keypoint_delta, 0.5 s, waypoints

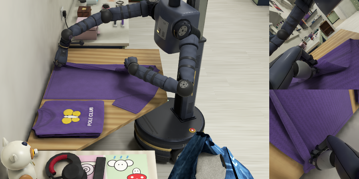R -460 1101 1858, -40 79 47, 2 52 -85, 0, tips 14 36 125, 22 50 126, 5 51 126, -12 47 122, -27 49 110. L 8 1075 1776, -10 84 53, 5 53 -84, 0, tips 15 -38 125, 22 -52 126, 4 -51 128, -13 -47 121, -28 -49 109. Base. Camera 1859, 1 57 82, 100 -2 0

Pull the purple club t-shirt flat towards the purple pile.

R503516492495488513495495507t505538480i497478489m500488493r500501500l500500500 L499537489502496509502495508t504461479i496523489m500514492r500500500l500500500 B500500501
